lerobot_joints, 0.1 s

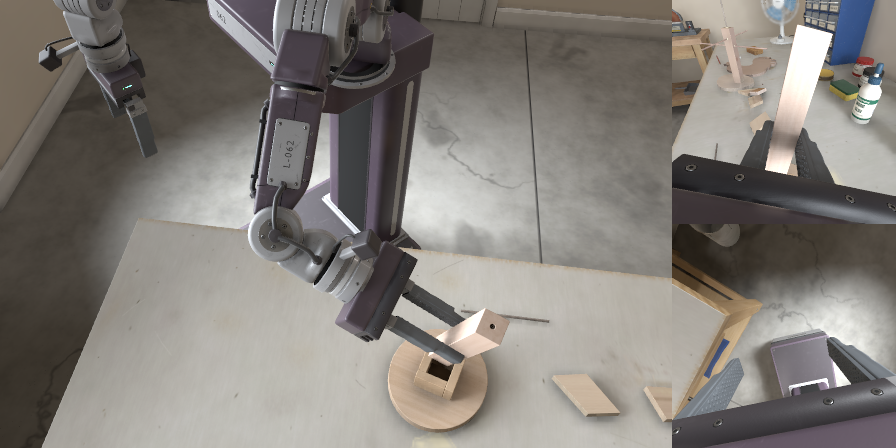R joints -32 39 82 0 59 32, 432 50 106, 0 0 -100, 0 -100 0, 110. L joints 40 55 77 -78 68 113, 291 693 158, -47 79 -40, 88 41 -23, 29. Torso joints 684. Camera 627 891 861, -37 -49 -79, -80 60 0
{"right_j1.pos": -32.4, "right_j2.pos": 39.4, "right_j3.pos": 82.1, "right_j4.pos": 0.0, "right_j5.pos": 58.5, "right_j6.pos": 32.3, "right_grip.pos": 100, "left_j1.pos": 40.3, "left_j2.pos": 54.8, "left_j3.pos": 77.3, "left_j4.pos": -77.8, "left_j5.pos": 67.7, "left_j6.pos": 113.3, "left_grip.pos": 26, "t1.pos": 683.8}

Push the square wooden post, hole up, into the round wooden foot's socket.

{"right_j1.pos": -32.4, "right_j2.pos": 39.3, "right_j3.pos": 82.2, "right_j4.pos": 0.0, "right_j5.pos": 58.5, "right_j6.pos": 32.3, "right_grip.pos": 100, "left_j1.pos": 40.2, "left_j2.pos": 56.2, "left_j3.pos": 76.9, "left_j4.pos": -78.6, "left_j5.pos": 68.8, "left_j6.pos": 116.1, "left_grip.pos": 0, "t1.pos": 683.9}
